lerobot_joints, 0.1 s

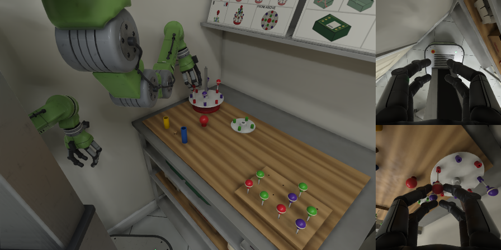R joints 8 32 23 59 96 150 113, 602 -355 162, -7 -33 -94, 98 -20 0, 18, tips 18 -18 146, 18 16 147, -18 8 144, -18 -9 144. L joints -39 -57 58 100 44 -125 173, 241 70 25, 0 0 -100, 0 -100 0, 29, tips 18 23 147, 18 -22 146, -18 -22 146, -18 23 146. Torso joints 731. Base. Camera -320 -386 619, 80 7 -60, 5 -100 -6
{"right_j1.pos": 7.7, "right_j2.pos": 31.9, "right_j3.pos": 23.4, "right_j4.pos": 58.7, "right_j5.pos": 96.4, "right_j6.pos": 150.0, "right_j7.pos": 113.4, "right_grip.pos": 15, "right_thumb_x.pos": 18.4, "right_thumb_y.pos": -18.2, "right_thumb_z.pos": 146.4, "right_index_x.pos": 18.4, "right_index_y.pos": 16.2, "right_index_z.pos": 146.7, "right_middle_x.pos": -18.4, "right_middle_y.pos": 8.3, "right_middle_z.pos": 144.0, "right_ring_x.pos": -18.4, "right_ring_y.pos": -8.9, "right_ring_z.pos": 143.9, "left_j1.pos": -38.7, "left_j2.pos": -56.8, "left_j3.pos": 57.6, "left_j4.pos": 99.6, "left_j5.pos": 43.8, "left_j6.pos": -125.1, "left_j7.pos": 172.5, "left_grip.pos": 23, "left_thumb_x.pos": 18.4, "left_thumb_y.pos": 22.8, "left_thumb_z.pos": 146.6, "left_index_x.pos": 18.4, "left_index_y.pos": -22.5, "left_index_z.pos": 146.3, "left_middle_x.pos": -18.4, "left_middle_y.pos": -22.5, "left_middle_z.pos": 146.3, "left_ring_x.pos": -18.4, "left_ring_y.pos": 22.5, "left_ring_z.pos": 146.3, "t1.pos": 730.6, "forward.pos": 0.0, "left.pos": 0.0, "turn_left.pos": 0.0}

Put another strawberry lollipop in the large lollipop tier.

{"right_j1.pos": 7.8, "right_j2.pos": 32.7, "right_j3.pos": 22.1, "right_j4.pos": 58.7, "right_j5.pos": 97.6, "right_j6.pos": 148.7, "right_j7.pos": 114.6, "right_grip.pos": 3, "right_thumb_x.pos": 18.4, "right_thumb_y.pos": -12.5, "right_thumb_z.pos": 144.5, "right_index_x.pos": 18.4, "right_index_y.pos": 8.7, "right_index_z.pos": 144.0, "right_middle_x.pos": -18.4, "right_middle_y.pos": 8.0, "right_middle_z.pos": 143.9, "right_ring_x.pos": -18.4, "right_ring_y.pos": -8.7, "right_ring_z.pos": 143.8, "left_j1.pos": -38.7, "left_j2.pos": -56.7, "left_j3.pos": 57.6, "left_j4.pos": 99.6, "left_j5.pos": 43.8, "left_j6.pos": -125.1, "left_j7.pos": 172.5, "left_grip.pos": 23, "left_thumb_x.pos": 18.4, "left_thumb_y.pos": 23.4, "left_thumb_z.pos": 146.9, "left_index_x.pos": 18.4, "left_index_y.pos": -22.6, "left_index_z.pos": 147.0, "left_middle_x.pos": -18.4, "left_middle_y.pos": -22.6, "left_middle_z.pos": 147.0, "left_ring_x.pos": -18.4, "left_ring_y.pos": 22.6, "left_ring_z.pos": 147.0, "t1.pos": 730.5, "forward.pos": 0.0, "left.pos": 0.0, "turn_left.pos": 0.0}
